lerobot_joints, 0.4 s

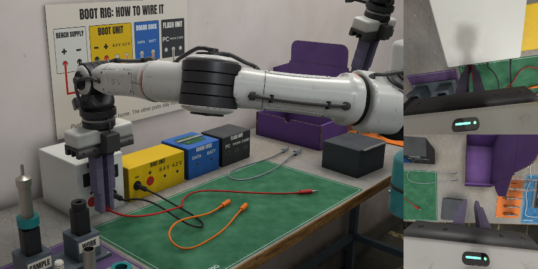R joints 145 45 -120 115 -64 80 -120, 425 -200 218, 25 0 -97, 0 -100 0, 23. L joints 110 62 -120 65 104 -83 5, 501 532 43, 0 0 -100, 11 -99 0, 10. Torso joints 283. Base. Camera -362 991 485, 74 -61 -29, -64 -77 -1
{"right_j1.pos": 145.1, "right_j2.pos": 44.9, "right_j3.pos": -120.2, "right_j4.pos": 114.6, "right_j5.pos": -64.1, "right_j6.pos": 79.7, "right_j7.pos": -120.3, "right_grip.pos": 18, "left_j1.pos": 110.1, "left_j2.pos": 62.4, "left_j3.pos": -120.0, "left_j4.pos": 64.5, "left_j5.pos": 103.7, "left_j6.pos": -83.2, "left_j7.pos": 5.0, "left_grip.pos": 7, "t1.pos": 282.8, "forward.pos": 0.0, "left.pos": 0.0, "turn_left.pos": 0.0}

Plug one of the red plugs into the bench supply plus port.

{"right_j1.pos": 145.1, "right_j2.pos": 44.9, "right_j3.pos": -120.2, "right_j4.pos": 114.6, "right_j5.pos": -64.1, "right_j6.pos": 79.7, "right_j7.pos": -120.4, "right_grip.pos": 18, "left_j1.pos": 109.6, "left_j2.pos": 61.6, "left_j3.pos": -119.7, "left_j4.pos": 63.2, "left_j5.pos": 104.0, "left_j6.pos": -83.3, "left_j7.pos": 4.5, "left_grip.pos": 0, "t1.pos": 282.8, "forward.pos": 0.0, "left.pos": 0.0, "turn_left.pos": 0.0}
